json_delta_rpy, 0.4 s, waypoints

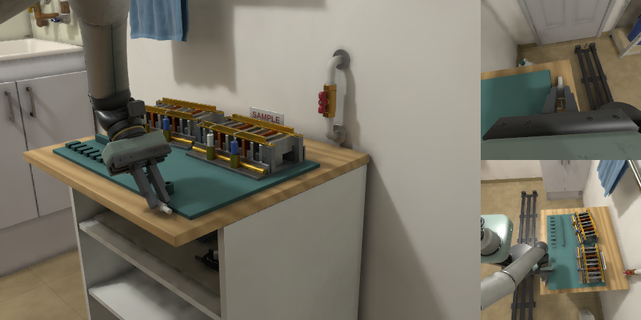R 375 -215 27, -2 -66 -75, -100 3 -1, 13. Base. Camera -70 -950 400, 62 71 -34, 75 -66 -2

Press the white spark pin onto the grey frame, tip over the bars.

{"arm": {"position": {"x": 11.6, "y": 43.2, "z": 20.0}, "rotation": {"roll": 24.6, "pitch": -8.4, "yaw": -8.9}, "grip": 0.08}, "base": {"forward": 0.1, "left": 0.1, "turn_left": 0.0}}
